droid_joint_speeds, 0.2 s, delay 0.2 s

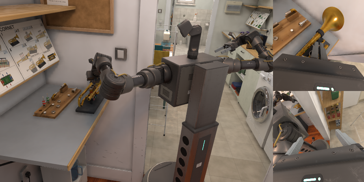R joints 88 124 -42 125 -61 77 -92, 196 -428 301, 32 81 -49, 87 -46 -18, 110. L joints 76 120 -58 134 -54 8 -72, 342 543 155, 71 -9 -70, -13 -99 -1, 4. Torso joints 715. Base. Camera -888 944 699, 78 -46 -43, -49 -87 5

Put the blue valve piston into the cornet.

[-0.01, 0.00, 0.00, 0.00, 0.00, 0.00, -0.01, 0.00, 0.00, 0.01, 0.01, 0.00, 0.00, 0.00, 0.00, 0.84, 0.000, 0.000, 0.000, 0.00]
